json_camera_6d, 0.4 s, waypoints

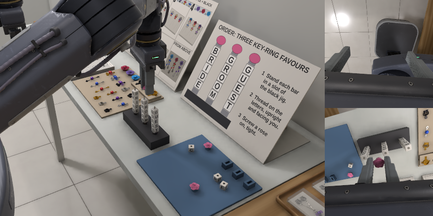R -38 -53 911, -1 83 56, -39 -52 76, 21. L -342 -130 880, 0 83 56, 42 51 -75, 110. Base. Camera 615, 0 -83 -56
{"right": {"position": [-0.038, -0.053, 0.911], "rotation": [-0.921, 0.213, -0.326, -0.389, -0.520, 0.760], "gripper": 0.021}, "left": {"position": [-0.342, -0.130, 0.880], "rotation": [0.906, -0.233, 0.354, 0.424, 0.507, -0.751], "gripper": 0.110}, "base": [0.000, 0.000, 0.000]}

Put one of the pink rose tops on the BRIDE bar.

{"right": {"position": [-0.063, -0.078, 0.949], "rotation": [-0.405, 0.515, -0.755, -0.914, -0.231, 0.333], "gripper": 0.000}, "left": {"position": [-0.342, -0.130, 0.880], "rotation": [0.906, -0.233, 0.354, 0.424, 0.507, -0.750], "gripper": 0.110}, "base": [0.000, 0.000, 0.000]}
